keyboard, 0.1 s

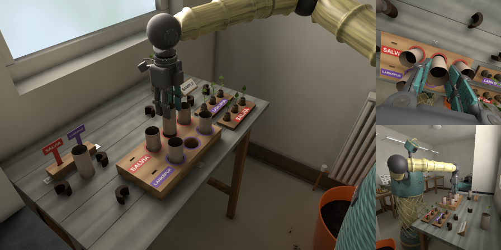R -61 456 657, 0 100 0, 58 0 81, 42. Camera 1451, 0 62 78, 100 0 0

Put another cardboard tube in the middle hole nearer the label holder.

> f3 x1
